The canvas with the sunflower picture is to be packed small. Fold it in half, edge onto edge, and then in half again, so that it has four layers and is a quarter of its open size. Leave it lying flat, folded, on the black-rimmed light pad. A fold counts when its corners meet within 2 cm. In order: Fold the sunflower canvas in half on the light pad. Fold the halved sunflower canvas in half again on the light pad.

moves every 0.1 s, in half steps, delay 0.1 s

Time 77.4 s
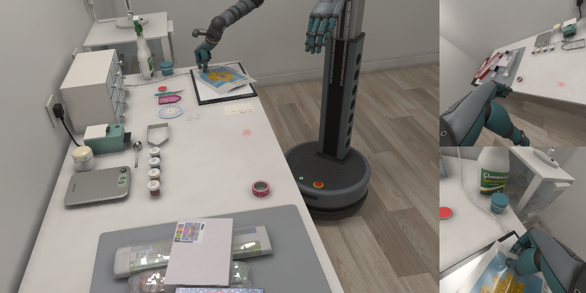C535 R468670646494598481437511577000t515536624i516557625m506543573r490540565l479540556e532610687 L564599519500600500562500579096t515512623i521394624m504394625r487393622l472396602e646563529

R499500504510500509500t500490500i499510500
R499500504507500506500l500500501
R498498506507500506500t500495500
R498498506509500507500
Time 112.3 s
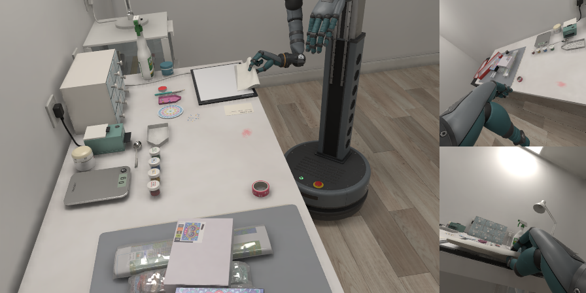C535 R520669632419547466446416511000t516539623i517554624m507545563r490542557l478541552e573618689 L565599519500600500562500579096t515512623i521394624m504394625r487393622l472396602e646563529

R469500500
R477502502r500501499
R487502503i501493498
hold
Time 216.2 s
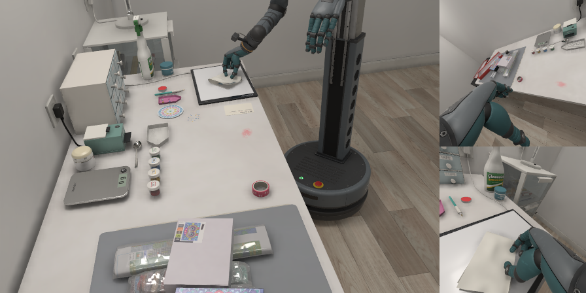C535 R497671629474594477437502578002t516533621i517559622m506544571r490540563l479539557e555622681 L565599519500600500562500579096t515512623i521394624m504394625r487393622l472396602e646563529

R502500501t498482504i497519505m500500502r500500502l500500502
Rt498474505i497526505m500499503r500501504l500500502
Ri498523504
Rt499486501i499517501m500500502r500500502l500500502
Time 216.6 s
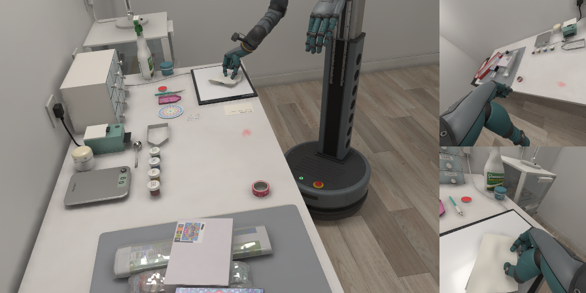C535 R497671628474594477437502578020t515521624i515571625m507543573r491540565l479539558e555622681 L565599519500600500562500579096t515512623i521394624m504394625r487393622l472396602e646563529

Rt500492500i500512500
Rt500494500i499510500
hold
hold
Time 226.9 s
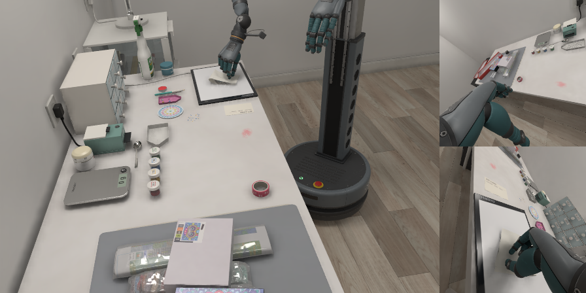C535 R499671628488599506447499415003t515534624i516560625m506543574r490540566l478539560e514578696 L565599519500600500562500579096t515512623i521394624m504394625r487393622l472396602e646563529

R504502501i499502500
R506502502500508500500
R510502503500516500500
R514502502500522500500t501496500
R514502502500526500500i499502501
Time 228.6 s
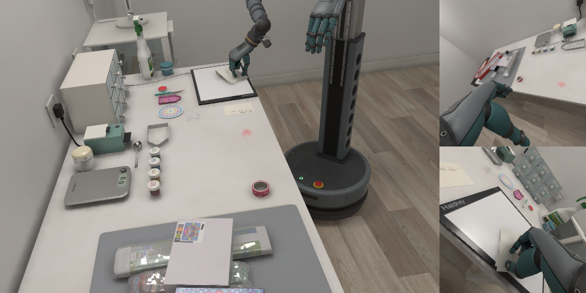C535 R508671629496599514403499477006t514532625i515563625m506543574r490540566l478539560e530604693 L565599519500600500562500579096t515512623i521394624m504394625r487393622l472396602e646563529

R508500500499524502500t501509498i501492498m500500498r500500498l501500498
R506502502500520500500t501508498m500500497r500500497
R504500501t501506498m500500497l501500497
R502500501500504500500t501503499m500500497r500500497l501500497
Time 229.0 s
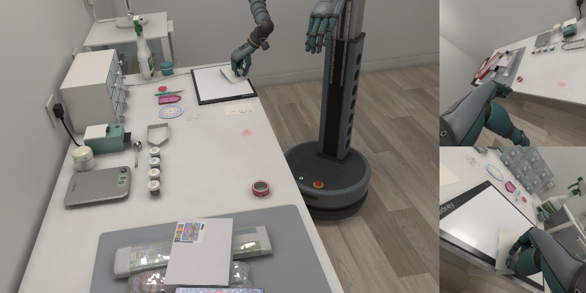C535 R510671629499599514400499495000t515537623i516558624m506543572r490540564l479539558e534610690 L565599519500600500562500579096t515512623i521394624m504394625r487393622l472396602e646563529

R502500501t500500501i500499500m500500497r500500497
Rt500498501i500501500m500500497l500501498
Ri500502501r500501499
Rl500501500
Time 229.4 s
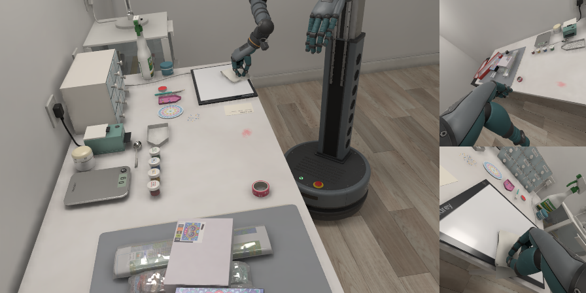C535 R510671628499599514400499497000t515539623i516555624m506544569r490540561l479539555e535610690 L565599519500600500562500579096t515512623i521394624m504394625r487393622l472396602e646563529

Rt500497501m500500501r500501501l500500501
R505500504i499502501m500500502r500500502l500500502
R510500503m500500503
R513500504m500500503r500500502l500499502
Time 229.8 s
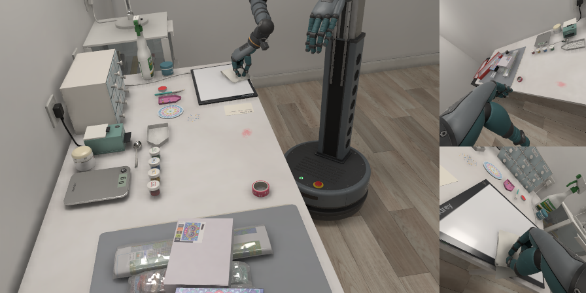C535 R511671629499599514400499497000t515538623i516557625m506544569r490541562l479540556e535610690 L565599519500600500562500579096t515512623i521394624m504394625r487393622l472396602e646563529

R517502505
R517502505
R515502504m500500501r500500501
R510500503501500490500l500500501
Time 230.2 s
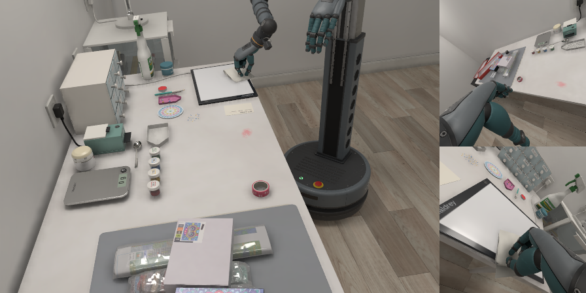C535 R513671629499599514400499497000t515538623i516558625m506544572r490541564l478539558e536611690 L565599519500600500562500579096t515512623i521394624m504394625r487393622l472396602e646563529

R506500502500500477500
R499500502500500471500
R498500501500500471500e473484499
R499500502501500482500
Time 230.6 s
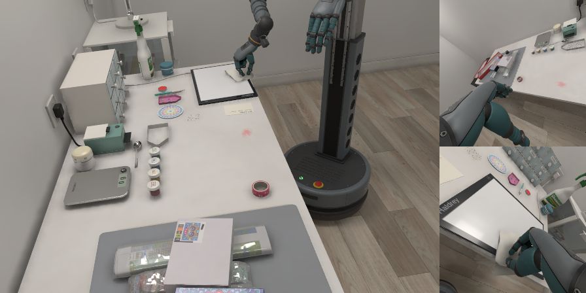C535 R515670630512598514401513497000t515537624i516559625m506543572r490541564l478539558e534609691 L565599519500600500562500579096t515512623i521394624m504394625r487393622l472396602e646563529

Rt500496501i500502500m500500502r500500502l501500501
R502502501i500503500
hold
Ri500503500
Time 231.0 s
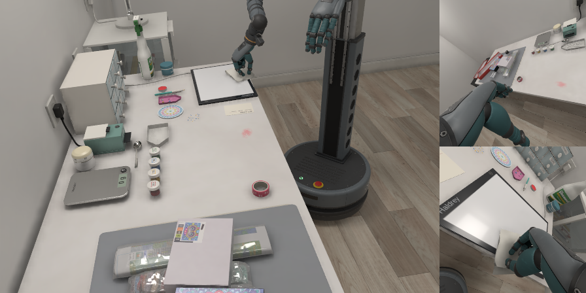C535 R515670630520597515402521497002t515534624i516559625m506543574r491541566l479539559e532608691 L565599519500600500562500579096t515512623i521394624m504394625r487393622l472396602e646563529

Ri499504501
R502500501t500496500i499506501
R506500502t500495500i499507501
R512500503499500502500t499494500i499507501
R515502504499500512500i499506501
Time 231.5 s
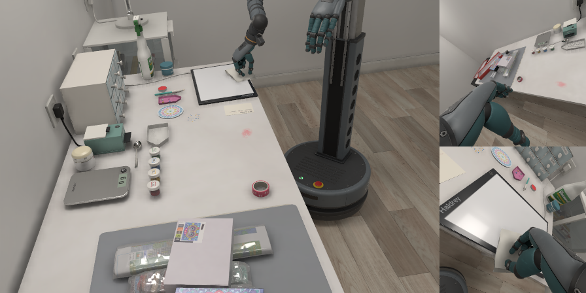C535 R515670630520597514402520497006t515532624i515562625m507544574r491541566l479539559e532608691 L565599519500600500562500579096t515512623i521394624m504394625r487393622l472396602e646563529

R515506504499500525500i499505501
R515508504499500533500
R515508504501500535500
R513508504500500537500t500503499i500498499
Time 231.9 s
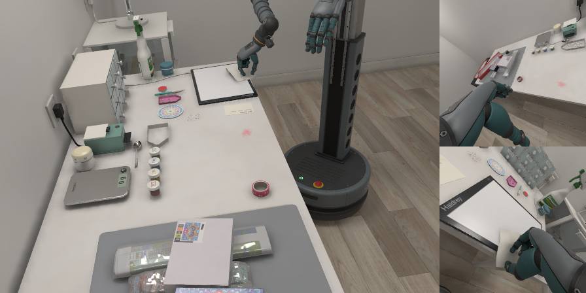C535 R518671630500599513400501497010t515529624i515565626m507544574r491541566l479539559e536610691 L565599519500600500562500579096t515512623i521394624m504394625r487393622l472396602e646563529

R510508503500500537500t501508498i501492498m500500497r499500498l500500498
R510508503498500537500t502512497i502488497r499500497l500500497
R510508501499500533500t502514497i503485496m500500497
R508506502500500521500t501512497i502487496m500500497r500500497l501500497
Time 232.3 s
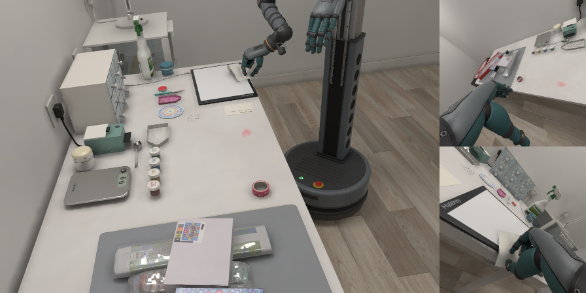C535 R519672630473595513404473497003t515534623i516561625m507544572r490541564l479539557e544615690 L565599519500600500562500579096t515512623i521394624m504394625r487393622l472396602e646563529

R502504501t501509498i501490497m500500497r500500497
Rt501505498i501493498m500500497l501501498
Rt501503499i501496499m500500497r500500497l500500498
R499504502t500501500i500498500m500500497l500501498
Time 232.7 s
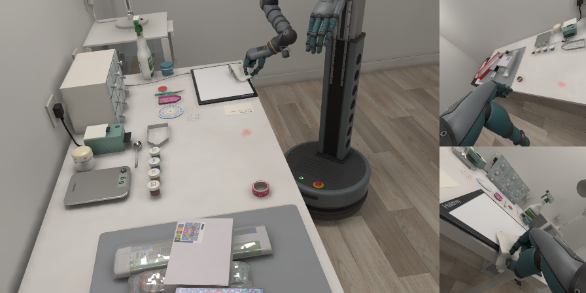C535 R519672630467593513406467497000t515536623i516559624m507544568r490540561l479540555e546616689 L565599519500600500562500579096t515512623i521394624m504394625r487393622l472396602e646563529

Rt500500501i500499500r500501498
Rt500499500i500499500r500501500l500501500
R499506502498500506500t500498500i500501500m500500502r500501501l500500501
R501508502498500514500t500496501i499503501m500498504r500500503l500500503
R503510503499500518500t500492501i499507501m499500507r500499504l500499503
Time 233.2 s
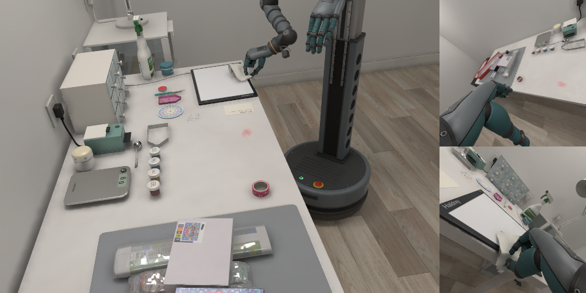C535 R519672630465593512406465497001t515535623i516559624m507544566r490541559l478540554e547616688 L565599519500600500562500579096t515512623i521394624m504394625r487393622l472396602e646563529

R502510501500500516500t500492501i499507501r500500503
R500510500500500515500t500492501i499507501r500500502l500500502
R499508502500500515500t501494501i500505501m500500502r500500502
Rt502495501i500504500r500500502l500500502
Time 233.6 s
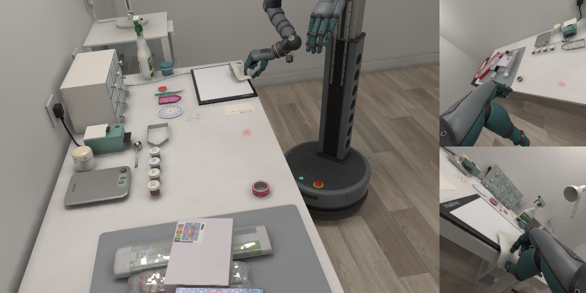C535 R519673630453588512412453497010t514529624i515565625m506544573r490541563l478540557e550618686 L565599519500600500562500579096t515512623i521394624m504394625r487393622l472396602e646563529

Rr500500502
hold
R498500501t501501500l501499501
Rt500508498i500494499m500500499l501500500
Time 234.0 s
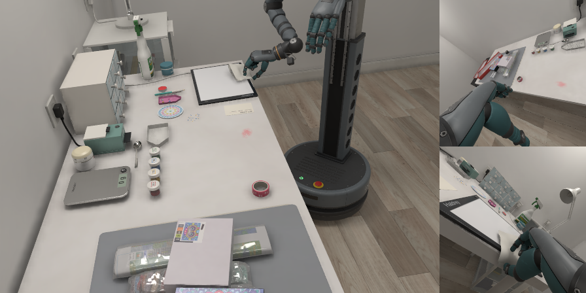C535 R519673630450586512413450497016t515525625i515568625m506543574r490541566l478540559e550619686 L565599519500600500562500579096t515512623i521394624m504394625r487393622l472396602e646563529

Rt501515496i502488497m500500497r500500497l501500498
Rt501521494i502481495
Rt501516495i502484495m500500497r500500497l501500497
Rt500512497i502487496m500500497r500500497
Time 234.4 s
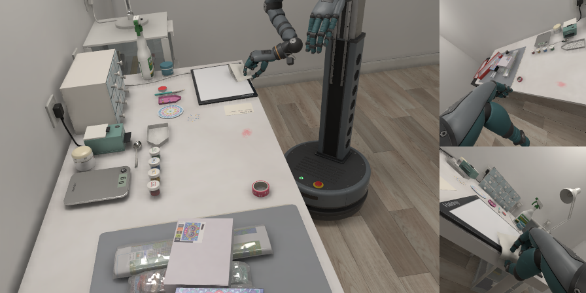C535 R519673630450586512413450497006t516533623i516564624m506543572r490541564l479539557e550619686 L565599519500600500562500579096t515512623i521394624m504394625r487393622l472396602e646563529

Rt500506499i502492498m500500497l501500498
Rt500501500i501496499m500500497r500500497l500500498
Rt500498501i500498500m500500497r500500497l500500498
Rt500497501i500499500m500500497l500501498
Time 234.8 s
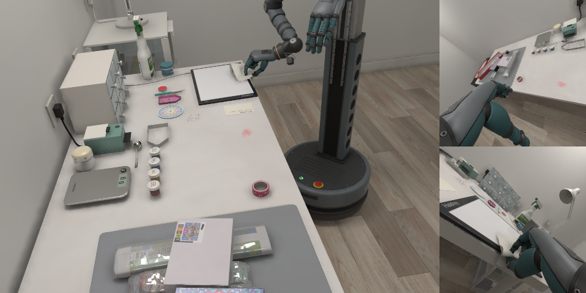C535 R519673630450586512413450497000t516538622i516561624m506543568r490540561l479539555e550619686 L565599519500600500562500579096t515512623i521394624m504394625r487393622l472396602e646563529

Ri500500501
R501504502499500496500t500497501i500501501m500500501r500501501l500500501
R501502502501500490500t499495501i499503501m500500502r500500503
R501502502500500485500t499489502i499508501m500500507r500499504l500499505
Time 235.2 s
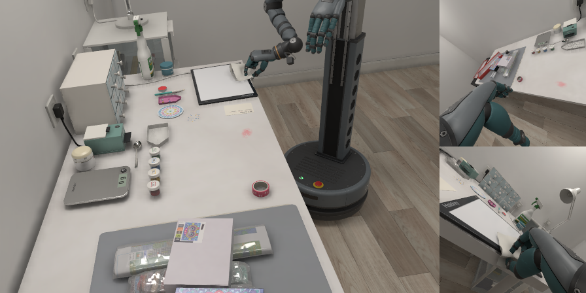C535 R519673630451586512413451497003t516535623i516562625m506543566r490541559l479540553e550619686 L565599519500600500562500579096t515512623i521394624m504394625r487393622l472396602e646563529

R503502503500500485500t499494501i499503500r500498504e486492504
R503500503500500484500t500492500i500507500
R502500501500500484500t501499500i500502500m500500502r500500502l500500502
R504498501500500484500t501494500i500507500m500500502l500500502
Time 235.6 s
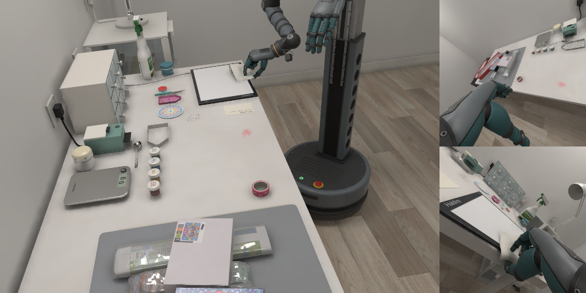C535 R520673630461591512408461497014t514526624i515568625m506543572r491539564l479539558e548617687 L565599519500600500562500579096t515512623i521394624m504394625r487393622l472396602e646563529

R502498501500500484500t500498500i500504500r500501501
R499496502499500481500t500494500i500508500r500501501
R498494501500500477500t500497500i500504500r499501501
R498494501501500473500t500496500i500505500
